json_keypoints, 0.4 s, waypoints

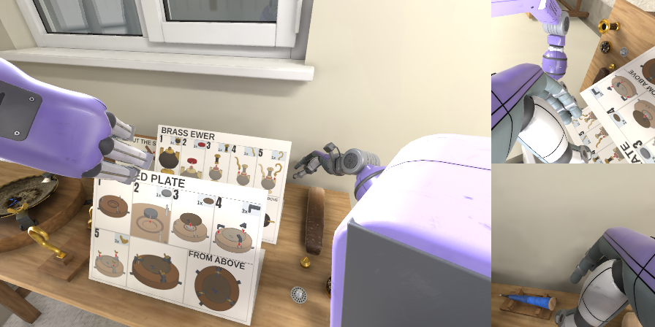R 437 -614 116, 61 37 -70, 50 -86 -2, 23, tips 15 20 124, 15 73 126, 6 43 74, -10 40 66. L 395 -103 426, 57 -49 -66, 77 58 25, 36, tips 15 -20 124, 24 -71 125, 6 -71 125, -10 -40 66. Base. Head -45 35. Camera 133 -62 568, 58 -58 -57, -71 -71 0
{"right": {"points": [363.4, -658.4, 199.5, 426.1, -595.2, 116.2, 447.7, -632.6, 115.4], "thumb": [15.1, 20.1, 124.3], "index": [14.9, 73.2, 125.6], "middle": [6.4, 43.5, 74.0], "ring": [-9.9, 39.9, 65.8]}, "left": {"points": [326.6, -44.9, 505.6, 417.0, -87.0, 433.3, 374.0, -119.3, 419.6], "thumb": [15.3, -20.5, 124.4], "index": [23.7, -71.1, 125.3], "middle": [6.5, -71.0, 125.1], "ring": [-9.8, -40.0, 65.7]}, "base": [0.0, 0.0, 0.000], "head": [-0.786, 0.610]}

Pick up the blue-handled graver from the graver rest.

{"right": {"points": [416.1, -659.3, 149.2, 482.1, -597.2, 67.5, 503.3, -634.8, 67.6], "thumb": [15.3, 20.8, 124.3], "index": [14.7, 73.3, 125.6], "middle": [6.3, 43.4, 73.7], "ring": [-9.9, 39.9, 65.1]}, "left": {"points": [326.9, -44.8, 505.5, 414.8, -88.8, 432.4, 376.5, -117.5, 420.2], "thumb": [15.3, -23.3, 124.5], "index": [23.7, -70.1, 125.8], "middle": [6.5, -70.7, 125.6], "ring": [-9.8, -41.0, 65.5]}, "base": [0.0, 0.1, 0.000], "head": [-0.784, 0.610]}
